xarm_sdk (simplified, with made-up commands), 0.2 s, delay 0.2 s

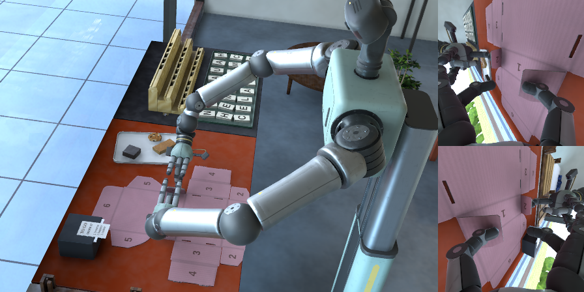R 571 -80 80, 0 83 -56, 0 56 83, 46, tips 0 -30 134, 23 103 129, 0 33 133, -23 103 129. L 572 61 80, 0 -83 -56, 0 56 -83, 42, tips 0 27 133, 23 -103 129, 0 -33 133, -23 -103 129. Base. Camera 367 1333 1344, 4 -80 -60, -99 -11 8
right.set_servo_cartesian([570.7, -80.1, 79.5, 124.2, 0.2, -179.9])
right.set_gripper_position(307)
right.move_thumb(0.0, -29.8, 134.2)
right.move_index(23.0, 103.0, 128.7)
right.move_middle(0.0, 33.5, 133.0)
right.move_ring(-23.0, 103.0, 128.7)
left.set_servo_cartesian([572.0, 60.9, 79.6, -124.1, 0.1, -179.9])
left.set_gripper_position(286)
left.move_thumb(0.0, 27.4, 132.5)
left.move_index(23.0, -102.8, 128.8)
left.move_middle(0.0, -32.7, 132.5)
left.move_ring(-23.0, -102.8, 128.8)
base.move(0.0, 0.0, 0.0)

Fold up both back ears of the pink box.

right.set_servo_cartesian([571.0, -76.4, 59.4, 115.4, 0.2, -179.9])
right.set_gripper_position(501)
right.move_thumb(0.0, -49.1, 145.4)
right.move_index(23.0, 102.6, 128.2)
right.move_middle(0.0, 44.7, 146.5)
right.move_ring(-23.0, 102.6, 128.2)
left.set_servo_cartesian([572.9, 57.8, 59.4, -115.5, 0.1, -179.8])
left.set_gripper_position(420)
left.move_thumb(0.0, 42.9, 140.4)
left.move_index(23.0, -102.9, 128.6)
left.move_middle(0.0, -39.3, 140.5)
left.move_ring(-23.0, -102.9, 128.6)
base.move(-0.2, 0.1, 0.0)
